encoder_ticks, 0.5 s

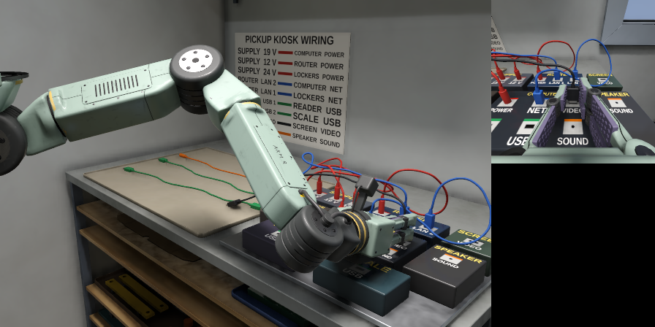R joints 26 107 124 92 140 97 -125, 708 -487 887, 98 1 -22, 1 -100 0, 20. Torso joints 616. Base. Camera 36 -839 1207, 65 71 -28, 74 -67 -1
2347,3270,3453,3090,3647,3156,621,20,616,0,0,2048

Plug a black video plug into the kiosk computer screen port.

2347,3261,3455,3084,3649,3151,618,11,616,0,0,2048
